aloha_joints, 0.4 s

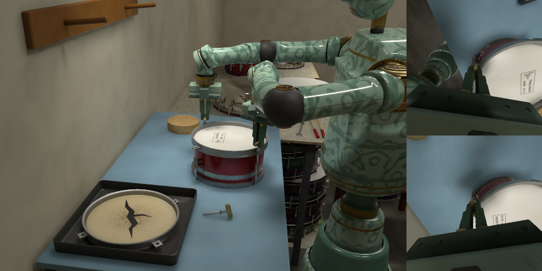R joints 89 16 -84 67 121 -113 -4, 560 -94 160, -1 1 -100, -100 -2 1, 7. L joints 92 34 -91 121 122 -108 1, 366 106 159, -1 -1 -100, 86 -51 0, 7. Torso joints 387. Base. Camera 393 1237 649, 12 -91 -39, -99 -14 2
[1.605, 0.600, -1.587, 2.120, 2.121, -1.880, 0.014, 0.06, 1.557, 0.278, -1.462, 1.168, 2.114, -1.972, -0.063, 0.06, 0.387, 0.000, 0.000, 0.000]

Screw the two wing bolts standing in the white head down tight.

[1.461, 0.590, -1.429, 2.124, 2.153, -2.061, -0.855, 0.00, 1.643, 0.278, -1.625, 1.165, 2.187, -1.851, 0.841, 0.00, 0.388, 0.000, 0.000, 0.000]
